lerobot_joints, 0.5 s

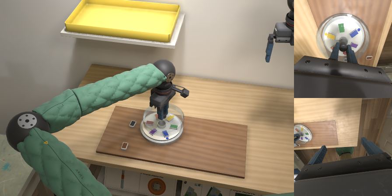R joints 122 35 -93 93 -63 104 -119, 739 -114 387, 0 0 -100, 0 -100 0, 110. L joints 114 52 -111 107 103 -84 -69, 754 287 98, 0 0 -100, -87 50 0, 23. Torso joints 467. Camera -256 251 1096, 74 7 -67, 7 -100 -2
{"right_j1.pos": 122.5, "right_j2.pos": 34.8, "right_j3.pos": -92.9, "right_j4.pos": 93.0, "right_j5.pos": -62.6, "right_j6.pos": 103.7, "right_j7.pos": -119.1, "right_grip.pos": 100, "left_j1.pos": 114.3, "left_j2.pos": 52.4, "left_j3.pos": -111.0, "left_j4.pos": 106.6, "left_j5.pos": 103.3, "left_j6.pos": -84.2, "left_j7.pos": -69.1, "left_grip.pos": 21, "t1.pos": 467.3}

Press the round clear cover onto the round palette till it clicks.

{"right_j1.pos": 122.5, "right_j2.pos": 34.8, "right_j3.pos": -92.9, "right_j4.pos": 92.9, "right_j5.pos": -62.5, "right_j6.pos": 103.7, "right_j7.pos": -119.2, "right_grip.pos": 100, "left_j1.pos": 114.1, "left_j2.pos": 53.0, "left_j3.pos": -111.5, "left_j4.pos": 106.6, "left_j5.pos": 102.7, "left_j6.pos": -83.9, "left_j7.pos": -69.7, "left_grip.pos": 12, "t1.pos": 466.9}
